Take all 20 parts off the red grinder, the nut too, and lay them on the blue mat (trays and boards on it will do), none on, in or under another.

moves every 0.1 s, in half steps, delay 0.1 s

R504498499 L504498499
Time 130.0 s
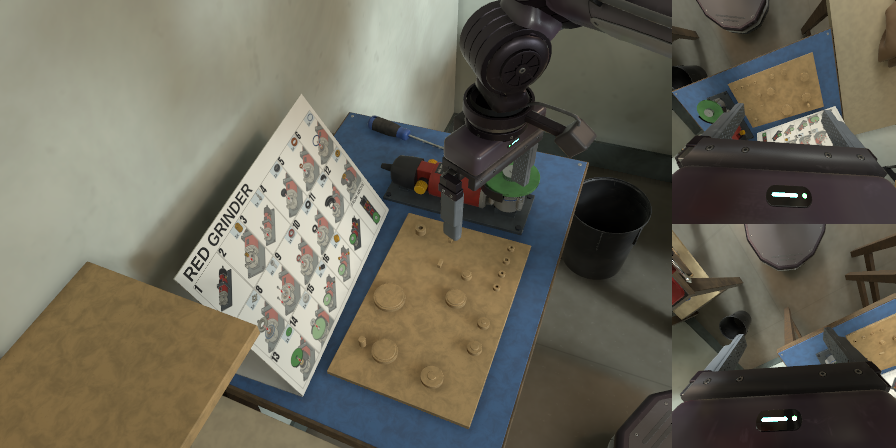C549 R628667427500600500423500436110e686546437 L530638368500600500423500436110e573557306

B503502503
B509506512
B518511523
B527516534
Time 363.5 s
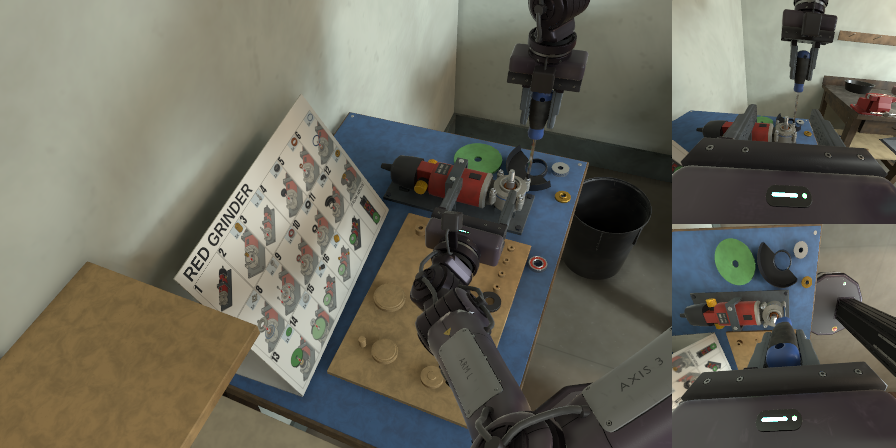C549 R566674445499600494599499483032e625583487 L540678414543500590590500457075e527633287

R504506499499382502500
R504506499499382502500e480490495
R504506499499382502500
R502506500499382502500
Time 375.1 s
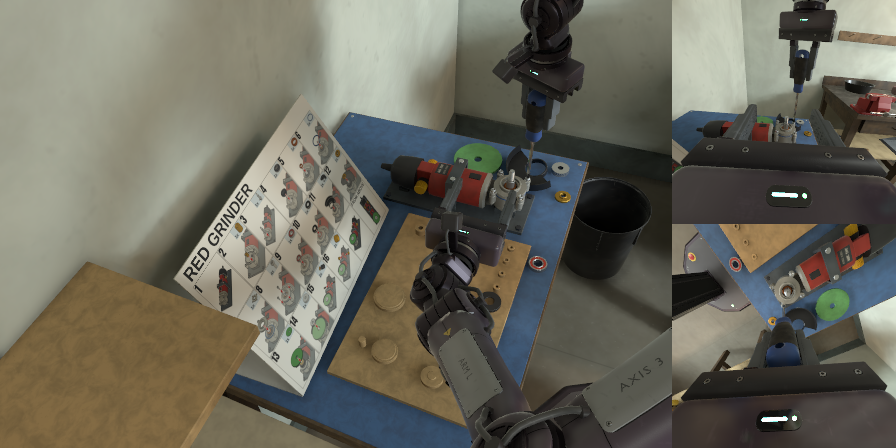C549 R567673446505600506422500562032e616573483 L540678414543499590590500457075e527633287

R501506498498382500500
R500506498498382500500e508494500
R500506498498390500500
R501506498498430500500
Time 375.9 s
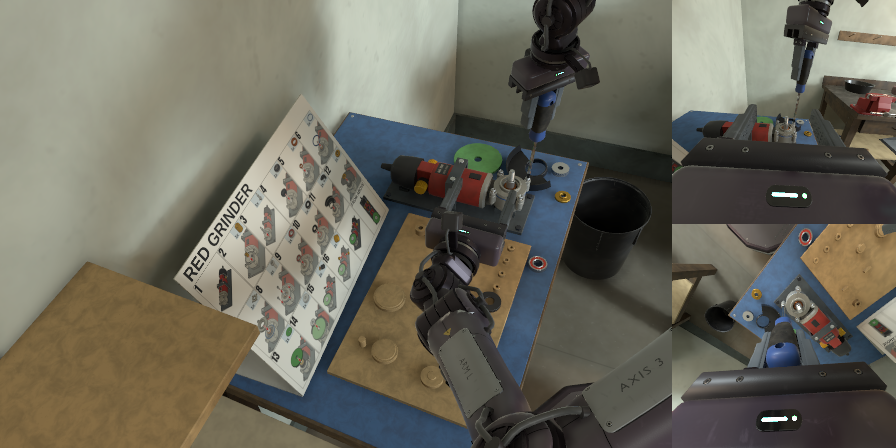C549 R566673446498600506408501461032e619571483 L540678414543500590590500457075e527633287

R504492499498556500500
R503490497498584500500e491498498
R503494497500606500500e487502499
R503496497500616500500
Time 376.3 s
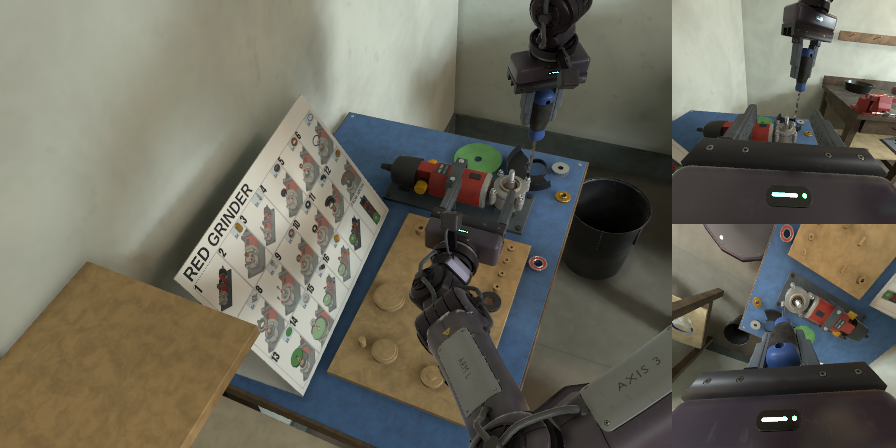C549 R566672446501600506400500509032e618572483 L540678414543500590590500457075e527633286

R503498497500616500500
R503498497500616500500e494506500
R504500499502618500500
R503498497502618500500
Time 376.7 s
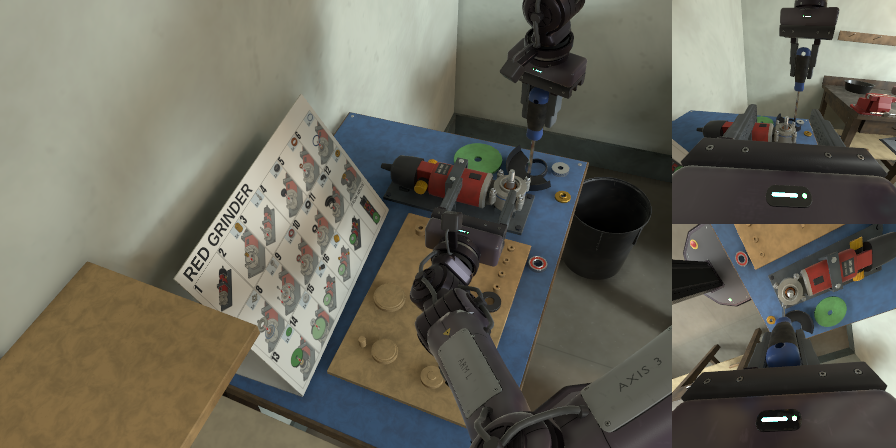C549 R567672446505600503444501583032e618574484 L540678414543500590590500457075e527633286

R503498495500616500500
R501498498500616500500e509510504
R501500498500618500500
R501498496502618500500
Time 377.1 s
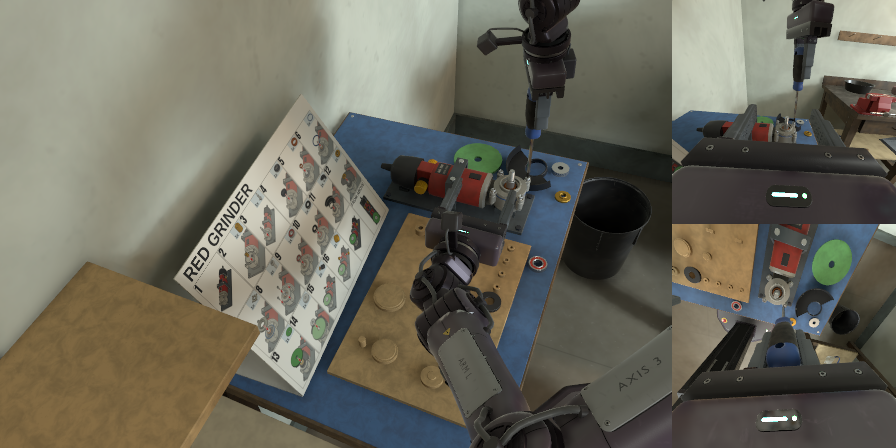C549 R567672446506600497530501595032e621578485 L540678414543500590590500457075e527633286

R501498496502616500500
R500498498500616500500e516510504
R500500498500618500500
R500498498500618500500
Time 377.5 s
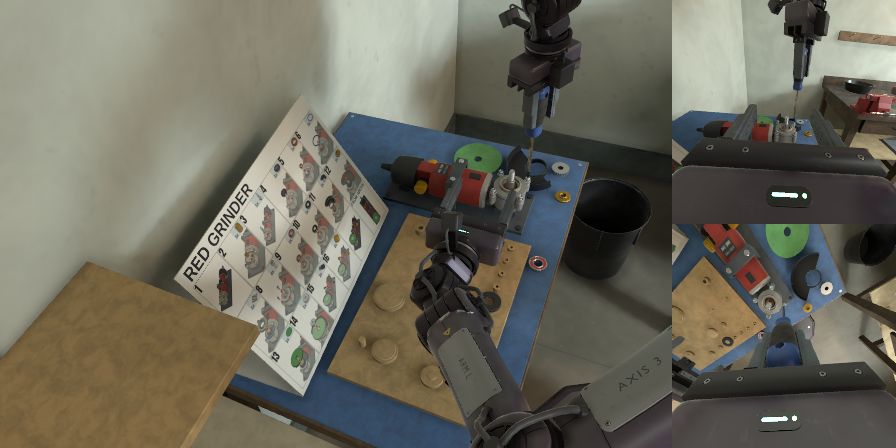C549 R567672445502600494593500536032e625581487 L540678414543500590590500457075e527633286

R501498498500616500500
R501498498502616500500e509508504
R500498500502616500500
R500498500500618500500e500500498
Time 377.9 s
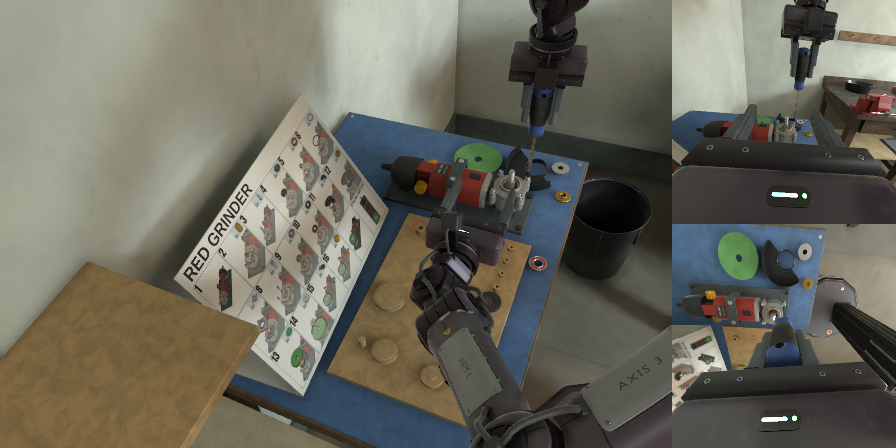C549 R566672445497600495587500450032e628583488 L540678414543500590590500457075e527633287

R502500500500612500500
R500502500500582500500
R501506498500550500500
R501508498500524500500
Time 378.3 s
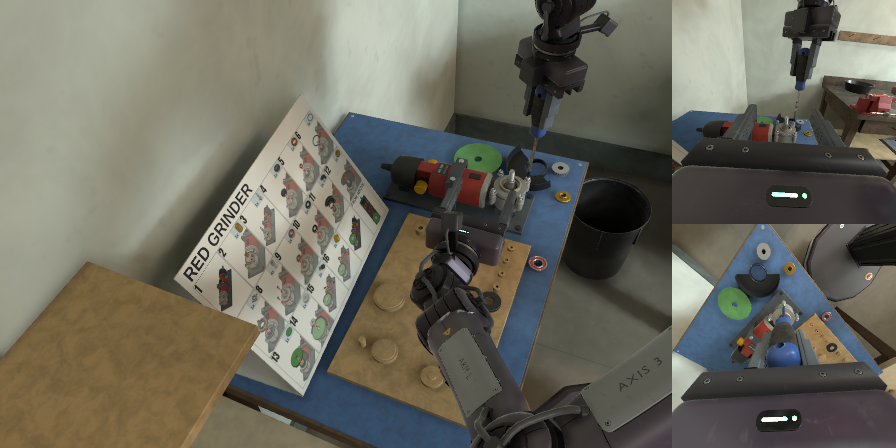C549 R566673446494600498533500406032e628584488 L540678414543500590590500457075e527633286

R501506498500500500500
R501506498500452500500
R503506497500406500500
R503506497498386500500e498494499
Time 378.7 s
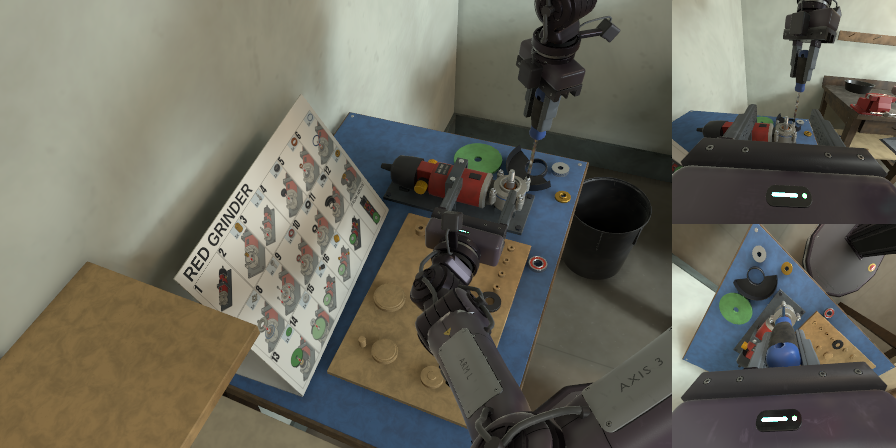C549 R566673445495600497550500413032e628584488 L540678414543500590590500457075e527633287

R503506497498382500500
R503506497498382500500
R503506497500382502500e485492498
R503506497499382502500
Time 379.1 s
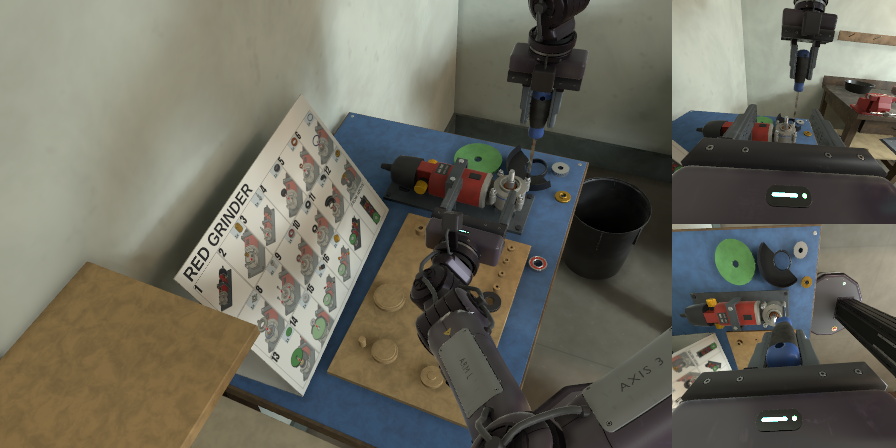C549 R566673445499600494599499483032e626582487 L540678414543500590590500457075e527633287

R504506499498382500500
R504506499499382502500e480486493
R504506499499382502500
R502506500499382502500
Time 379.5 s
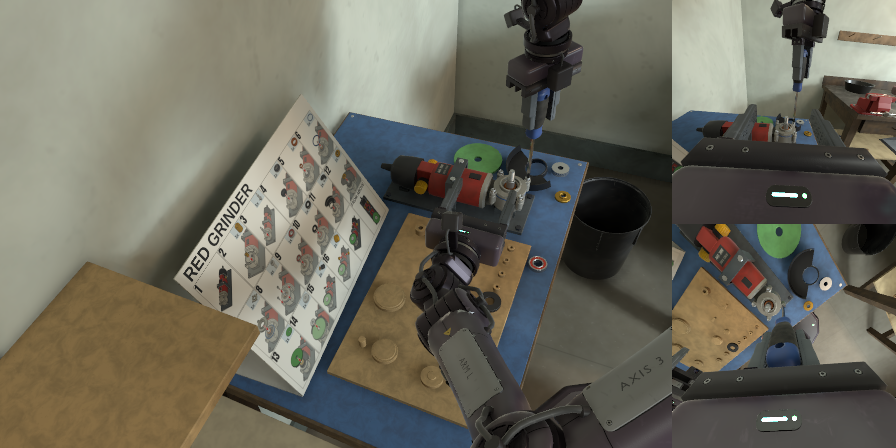C549 R567673445505600495576500565032e622579486 L540678414543500590590500457075e527633287

R502506500498382500500e477484491
R502506500498382500500
R502506500499382502500
R502506500498382500500
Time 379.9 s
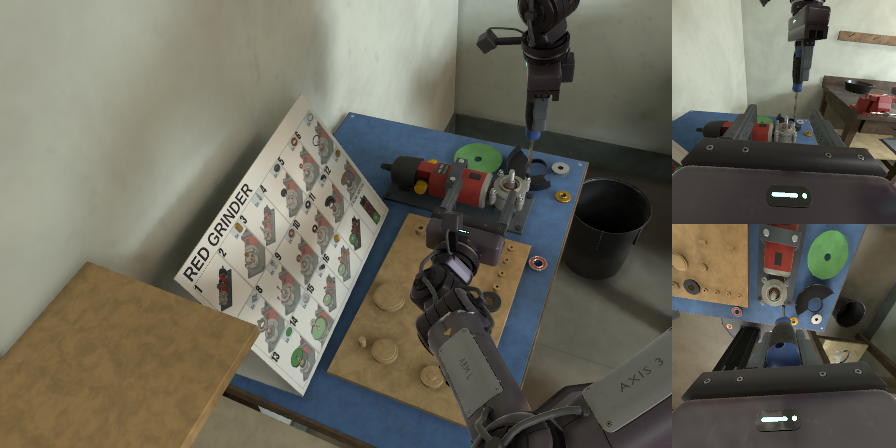C549 R567673446507600500498500600032e618576484 L540678414543500590590500457075e527633287

R500506500498382500500e488488495
R500506500498382500500
R500506498498382500500e497488497
R501506498498382500500
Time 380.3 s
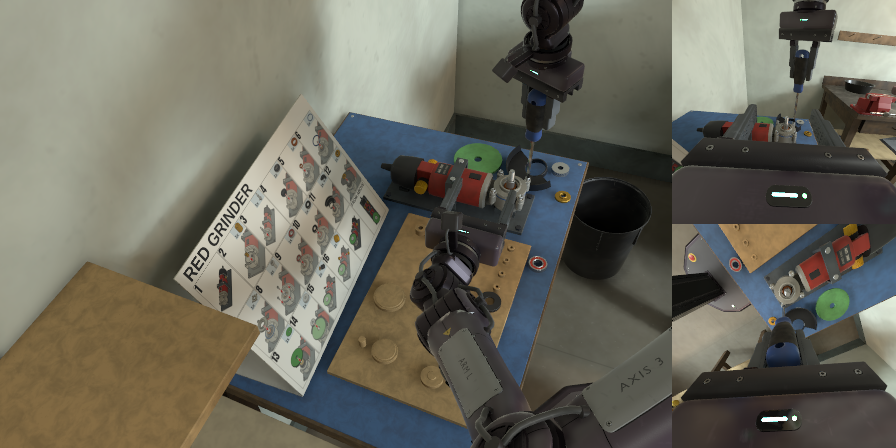C549 R567673446505600505429500570032e616573483 L540678414543500590590500457075e527633287

R501506498498382500500
R500506500498380500500e510492499
R500506498498390499500
R501506498498432500500
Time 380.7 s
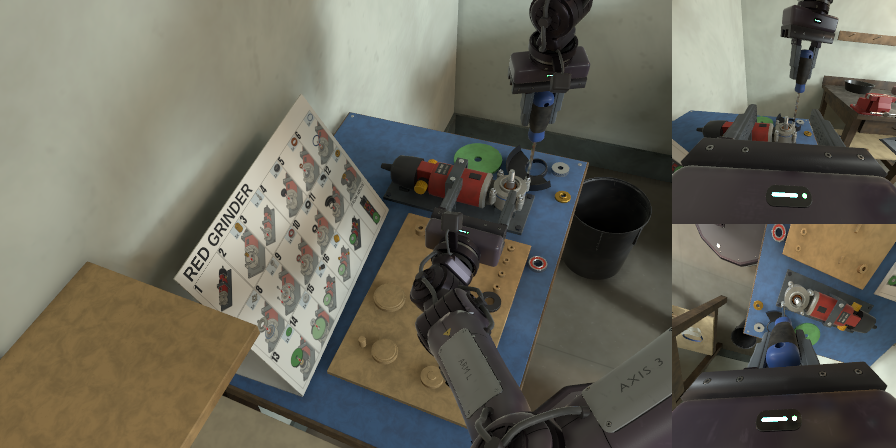C549 R566673446499600507402500479032e618570483 L540678414543500590590500457075e527633287

R501506498498474500500
hold
hold
R504498499500526500500
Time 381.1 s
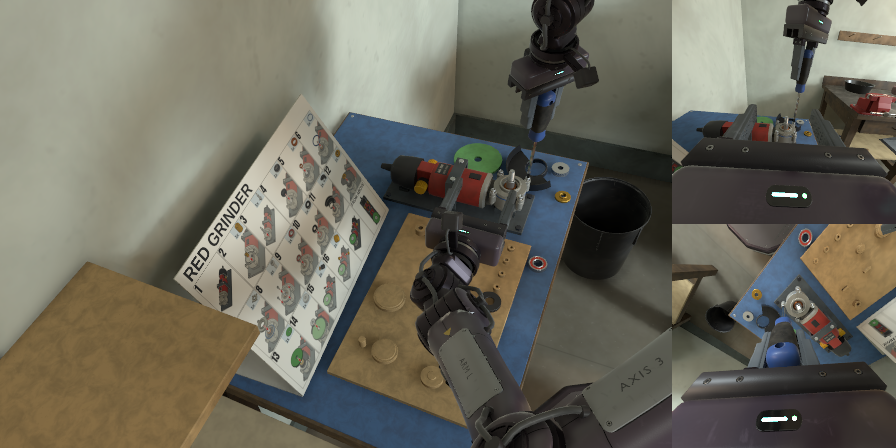C549 R566673446498600506408501461032e619570483 L540678414543500590590500457075e527633287

R504490499500556502500
R504490499500584500500e494500500
R505494497500606500500e490502501
R505498497500616500500
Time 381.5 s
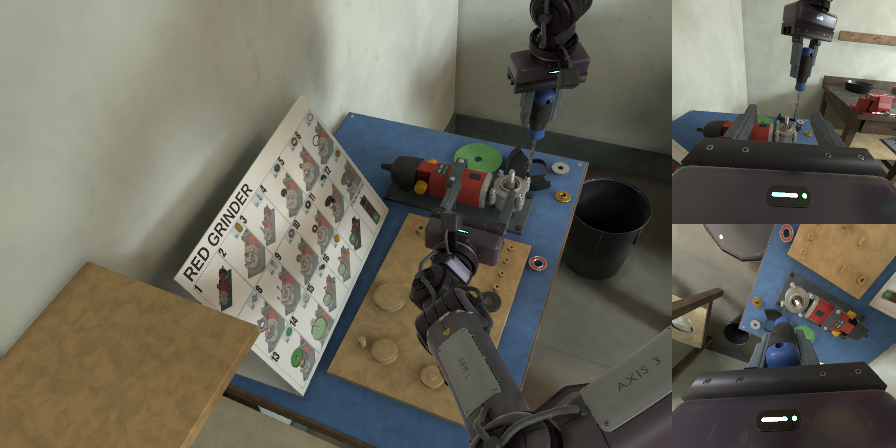C549 R567672446501600506400501509032e618571483 L540678414543500590590500457075e527633286

R501498498500616500500
R503498497500616500500e494508500
R503498497500618502500
R503498497502618500500
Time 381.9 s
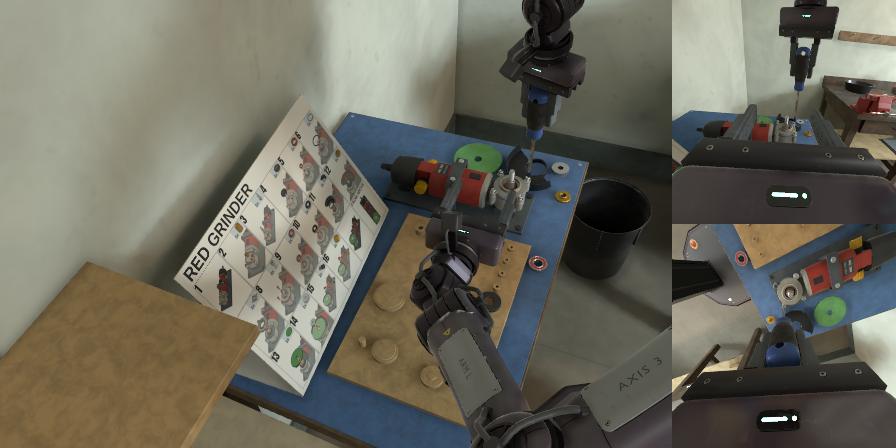C549 R567672446506600503444501583032e618574484 L540678414543500590590500457075e527633286

R503500497500616500500
R501500496500616500500e510512506
R501498498500618500500
R501498496502618500500
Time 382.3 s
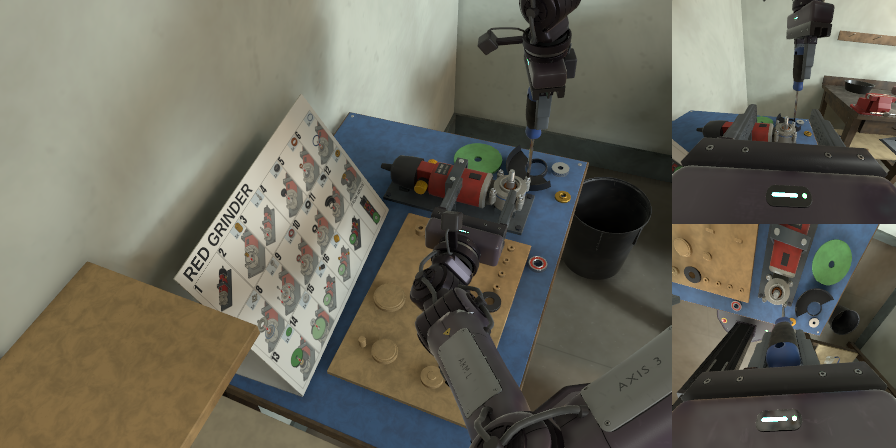C549 R567672446506600497530501595032e621577485 L540678414543500590590500457075e527633286

R501498496502616500500e512512505
R500498498500616500500
R500498498500618500500
R500500498500618500500e513510503
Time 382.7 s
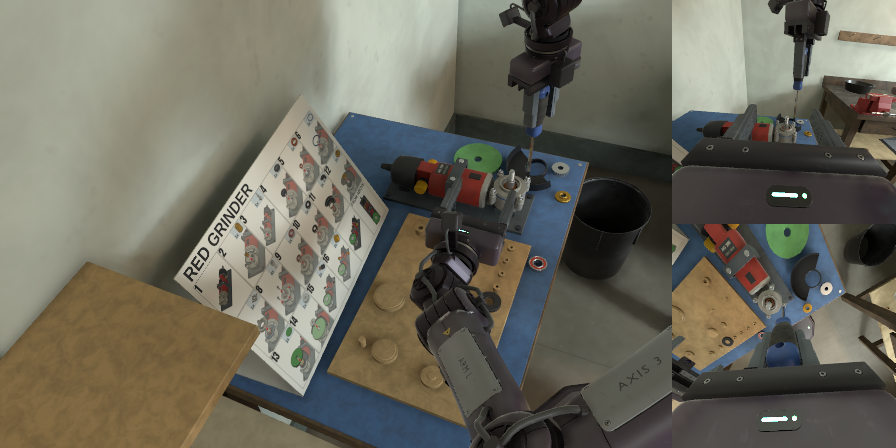C549 R567672445502600494593500536032e625581487 L540678414543500590590500457075e527633286

R500500498500616500500
R500498498500616500500
R501498498500618500500
R500498500502618500500e498500500
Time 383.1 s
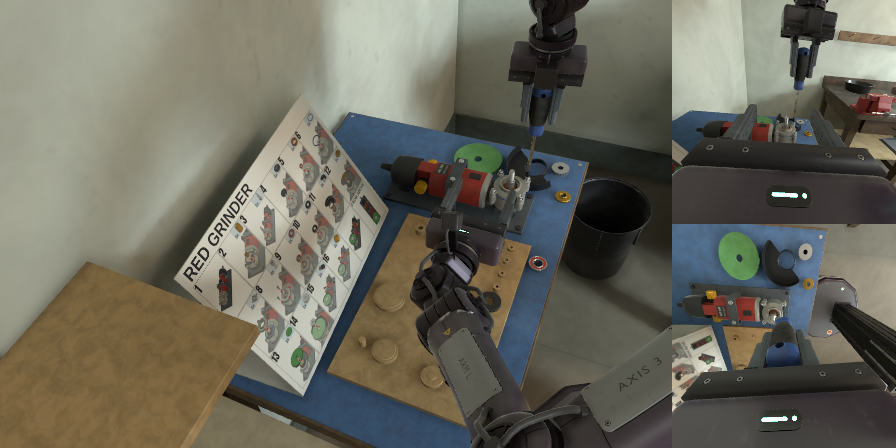C549 R566672445496600494587500450032e629584488 L540678414543500590590500457075e527633286

R500498500500612500500
R500502498500582500500
R501506498500550500500
R502508500500524500500
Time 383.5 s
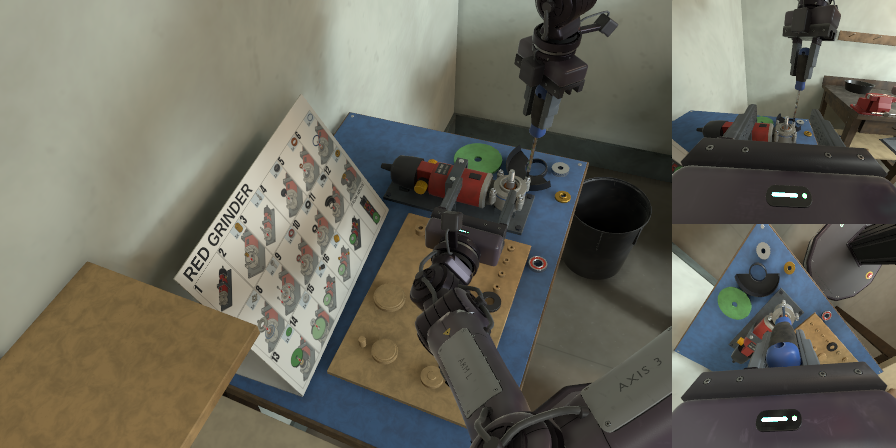C549 R566673445494600498533500406032e628584488 L540678414543500590590500457075e527633286

R502506500500498500500
R501508498500452500500
R501506498498408500500e500496500
R503506497498386500500
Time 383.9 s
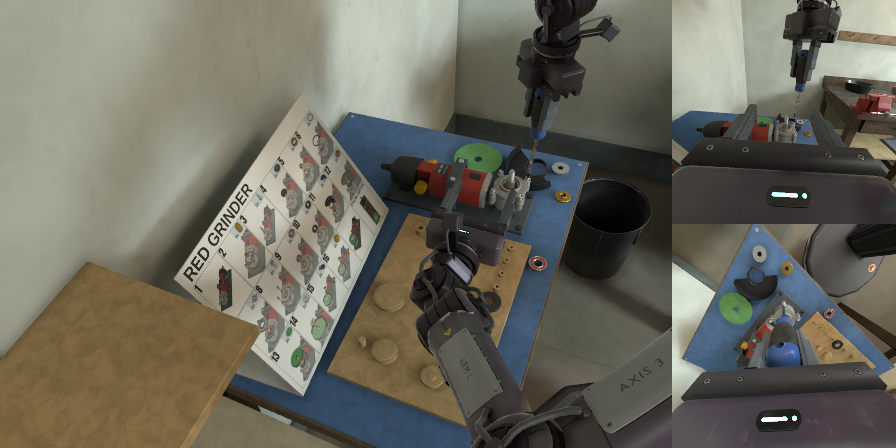C549 R566673445495600497550500413032e628584488 L540678414543500590590500457075e527633287

R503506497498382500500
R503506497500382502500e487494497
R503506497500382502500
R503506497498382500500e483484496
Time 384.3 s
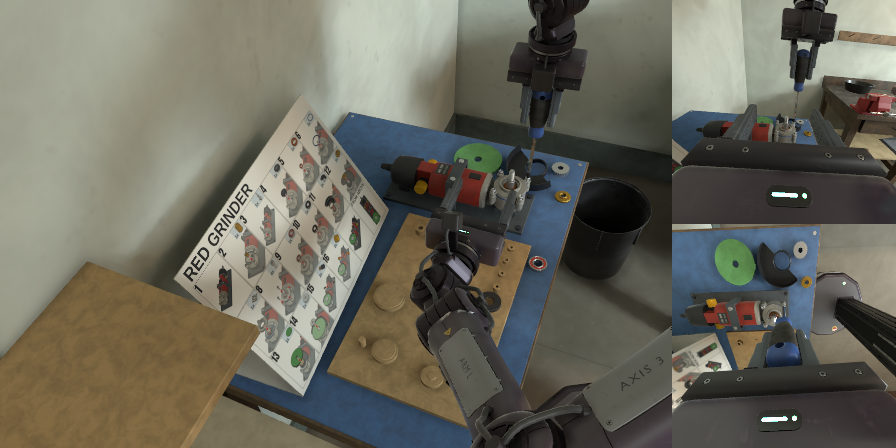C549 R567673445499600494599500483032e626582487 L540678414543500590590500457075e527633287

R504506499498382500500
R504506499499382502500
R504506499499382502500
R502506500499382502500e477484491
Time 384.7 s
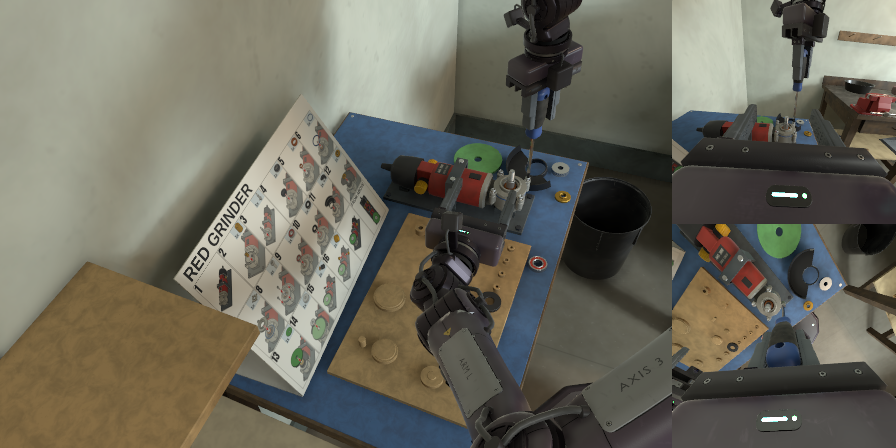C549 R567673445505600495576500565032e622579486 L540678414543500590590500457075e527633287

R502506500498382500500
R502506500498382500500
R502506500498382500500
R502506500498382500500e488484495
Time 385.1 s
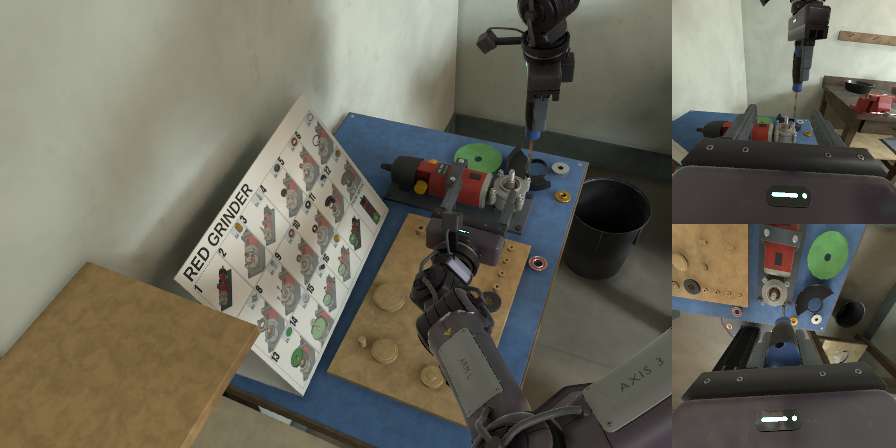C549 R567673446507600500498500600032e617576484 L540678414543500590590500457075e527633287

R502506500498382500500
R502506500498382500500
R502506500498382500500e499488496
R500506500498382500500
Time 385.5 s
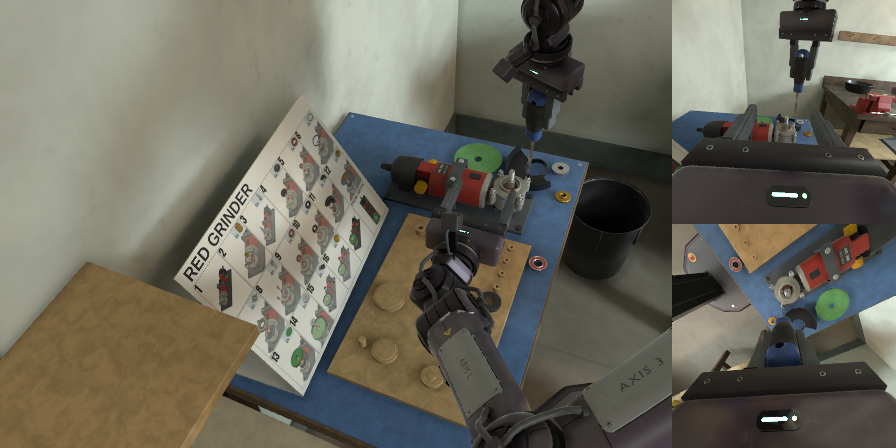C549 R567673446504600506422500562032e616572483 L540678414543500590590500457075e527633287

R500506498498382500500
R500504498498382500500e505492497
R501504498498390500500e514508505
R501504498498430500500
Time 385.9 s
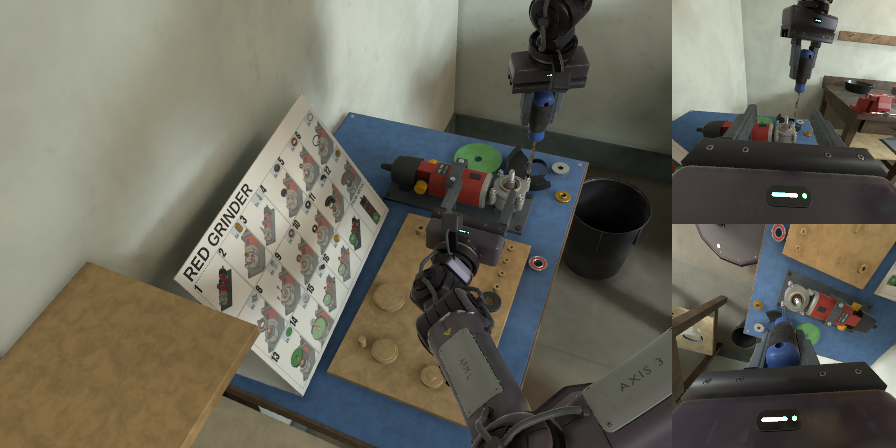C549 R566673446499600507402500480032e619571483 L540678414543500590590500457075e527633287

R501504498498474500500
hold
hold
R503496497500504500500 L488492503500500500460
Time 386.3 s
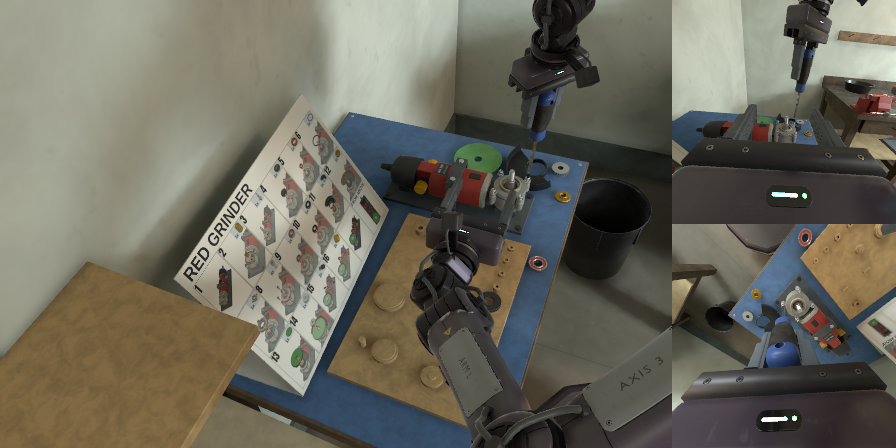C549 R566673446498600506408500460032e619572483 L540678414543500590590500457075e527633287

R503484497500512500500 L478484510500500500460
R502468500500520500500 L474480513500500500460
R500456498500526500500 L476480512
R485446491500540500500 L476480510
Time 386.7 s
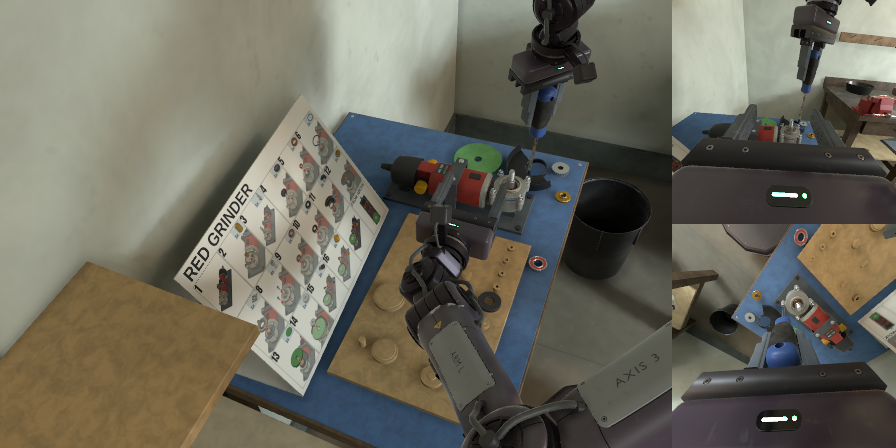C549 R566669446498600506404500471032e621570483 L535675417543500590590500457075e526632288

R467446484500552500500 L478482510500500502460
R444466475500554500500 L484490504500500500472
R426486469500552500500 L494496500500500500500
R419496467500550500500 L500500498
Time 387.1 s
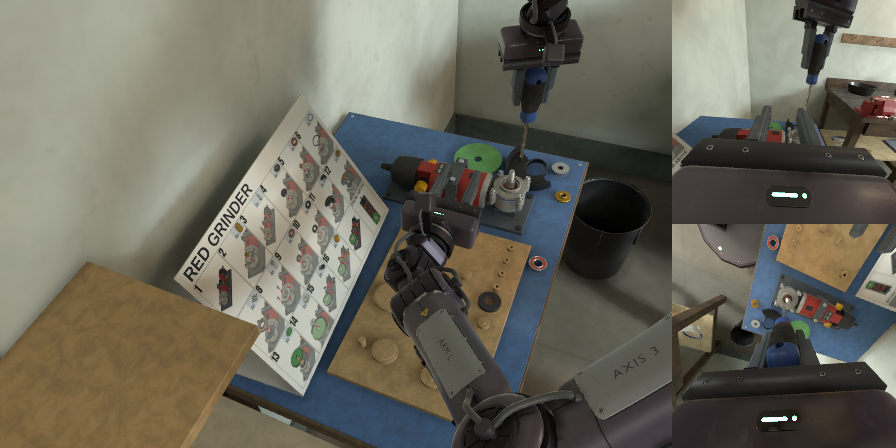C549 R557660442501600506400500509032e610566478 L531672418543500590590500457035e525631290

R424496468500546500500e422480452
R442496473500536502500e442480457
R460496481500526502500e460494473
R481498490499514502500
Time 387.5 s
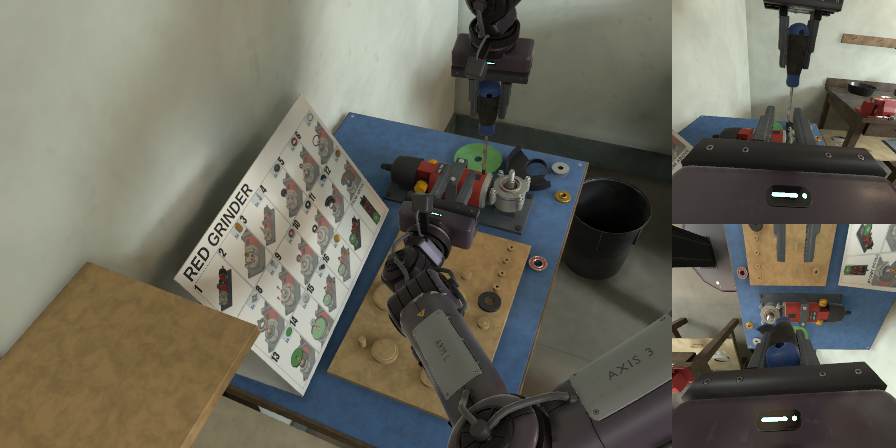C549 R541659436503600506408501539032e597563470 L531672418543500590590500457026e525631290

hold
R502498501500500500500
hold
hold
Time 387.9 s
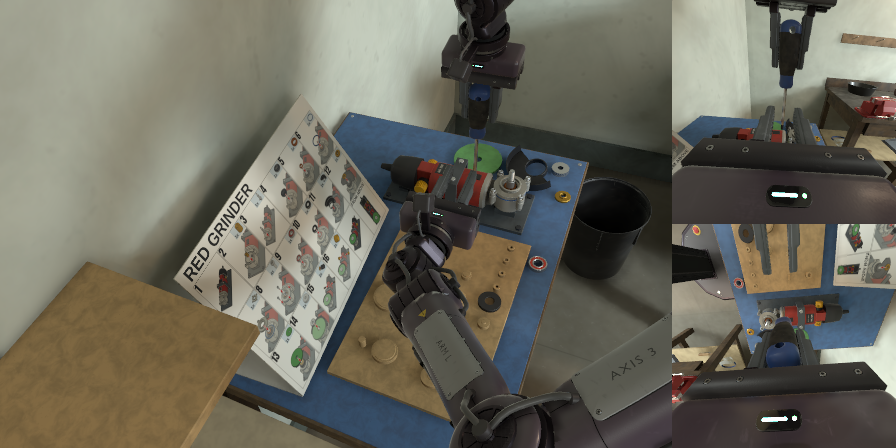C549 R540659436503600505410501543032e596563470 L531672418543500590590500457026e525631290

L510498514
L521498534
L530500554
L533502564
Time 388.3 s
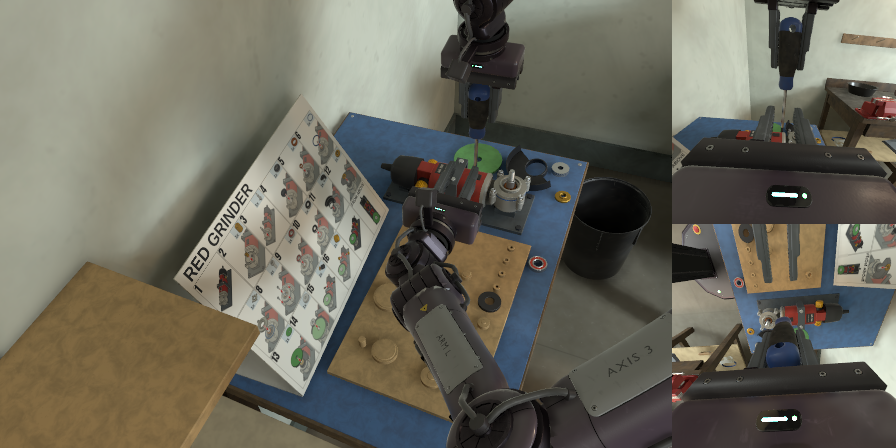C549 R540659435503600506410501543032e596563470 L533672423543500590590500457026e524633295

L532500560
L529500548
L521500536
L517500525
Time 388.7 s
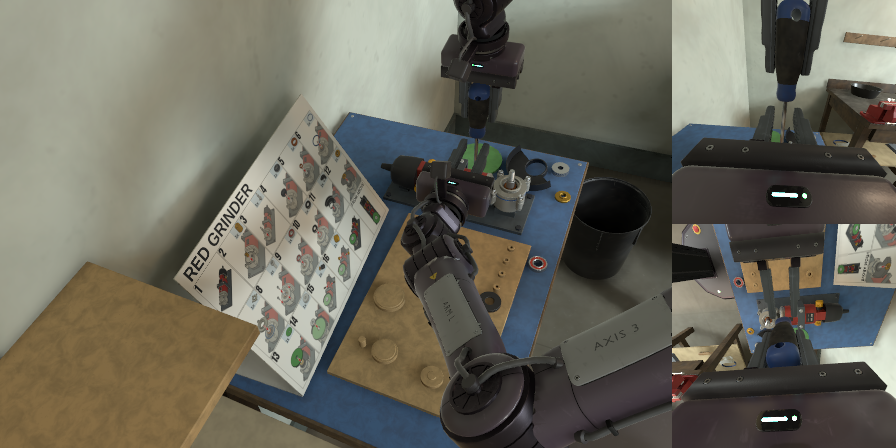C549 R540659436503600505410501543032e596563470 L540673436543500590590500457026e525637304

hold
L502498501
hold
hold
L503498497500500500474
